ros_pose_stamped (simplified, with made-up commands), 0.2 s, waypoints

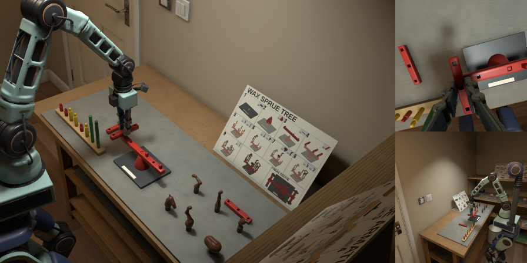R 431 120 130, 1 0 -100, 16 -99 0, 17. Base. Camera -69 -1048 1164, 45 63 -63, 85 -53 8
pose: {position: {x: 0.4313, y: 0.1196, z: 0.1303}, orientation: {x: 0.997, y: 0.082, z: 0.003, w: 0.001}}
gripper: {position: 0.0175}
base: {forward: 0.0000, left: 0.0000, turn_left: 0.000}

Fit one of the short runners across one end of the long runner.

pose: {position: {x: 0.4316, y: 0.1200, z: 0.1222}, orientation: {x: 0.997, y: 0.083, z: 0.004, w: 0.001}}
gripper: {position: 0.0000}
base: {forward: 0.0000, left: -0.0001, turn_left: 0.000}
